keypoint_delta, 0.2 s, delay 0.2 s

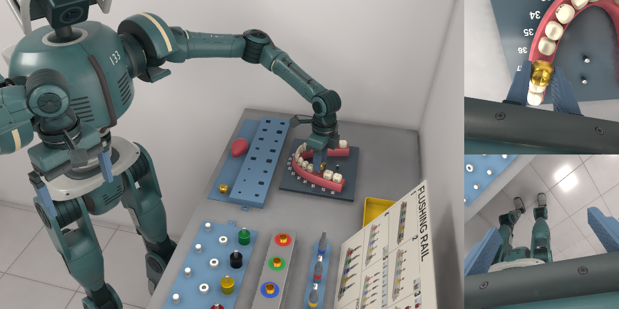R -295 553 606, 0 100 0, -67 0 -75, 110. L 235 844 1027, 0 100 0, 57 0 82, 26. Base. Camera 923, -2 62 79, 100 3 0

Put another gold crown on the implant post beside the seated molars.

R500500500 L500510500485500478515500521
